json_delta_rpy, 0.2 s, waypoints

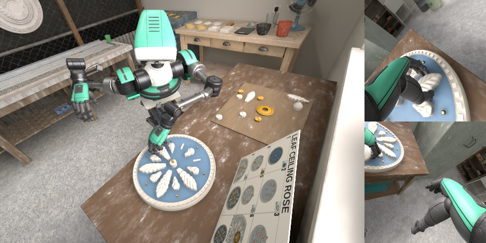R 285 -414 1020, -2 2 -100, 93 -36 -2, 96, tips 15 -12 123, 21 106 124, 4 107 126, -12 107 121, -28 104 102. L 520 -194 839, 0 1 -100, -19 98 1, 42, tips 15 -19 124, 24 -75 125, 6 -77 125, -10 -43 55, -22 -42 51. Base. Camera 1060 -273 1486, -68 27 -68, 46 88 -10

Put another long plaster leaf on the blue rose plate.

{"right": {"position": {"x": -0.1, "y": 0.4, "z": 0.2}, "thumb": {"thumb_x": -0.1, "thumb_y": 0.2, "thumb_z": 0.1}, "index": {"index_x": 0.0, "index_y": -0.3, "index_z": 0.1}, "middle": {"middle_x": 0.0, "middle_y": -0.2, "middle_z": 0.0}, "ring": {"ring_x": 0.1, "ring_y": -0.1, "ring_z": 0.0}, "little": {"little_x": 0.0, "little_y": -0.6, "little_z": 0.4}}, "left": {"position": {"x": 0.0, "y": 0.4, "z": -0.5}, "rotation": {"roll": 0.1, "pitch": 0.0, "yaw": 0.0}, "grip": 0.48, "thumb": {"thumb_x": 0.0, "thumb_y": 1.9, "thumb_z": 0.0}, "index": {"index_x": 0.1, "index_y": -2.4, "index_z": -0.1}, "middle": {"middle_x": 0.0, "middle_y": -2.5, "middle_z": 0.0}, "ring": {"ring_x": -0.1, "ring_y": -0.2, "ring_z": -0.2}, "little": {"little_x": 0.5, "little_y": 0.4, "little_z": 0.9}}}
